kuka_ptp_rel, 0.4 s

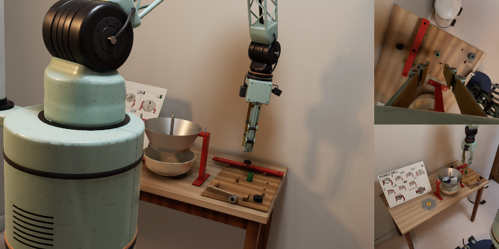R joints 19 51 107 2 23 51, 732 -240 150, -2 2 -100, -95 -31 1, 48. Torso joints 275. Camera -732 -500 623, 91 31 -28, 35 -93 11

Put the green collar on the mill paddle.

PTP_REL {A1 1.34, A2 4.70, A3 -2.54, A4 0.02, A5 -2.17, A6 -1.36}
